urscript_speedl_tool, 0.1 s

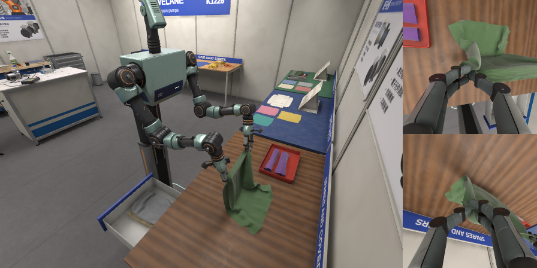R 106 656 610, 28 96 5, -8 -3 100, 0, tips 0 -6 146, 12 5 147, -12 5 147. L 263 655 839, 4 95 -31, -55 -24 -80, 0, tips 0 6 146, 12 -6 146, -12 -8 148. Base. Camera 1716, -1 55 84, 100 2 0

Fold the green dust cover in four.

speedl(in_tool([-0.027, -0.030, 0.006, 0.00, 0.00, 0.00]), a=5) # right
rq_move(255) # right
set_thumb([0.000, 0.000, 0.000]) # right
set_index([0.000, 0.000, 0.000]) # right
set_middle([0.000, 0.000, 0.000]) # right
speedl(in_tool([0.039, -0.004, 0.002, 0.00, 0.00, 0.00]), a=5) # left
rq_move(255) # left
set_thumb([0.000, 0.000, 0.000]) # left
set_index([0.000, 0.000, 0.000]) # left
set_middle([0.000, 0.000, 0.000]) # left
set_base([-0.040, 0.000, 0.00])
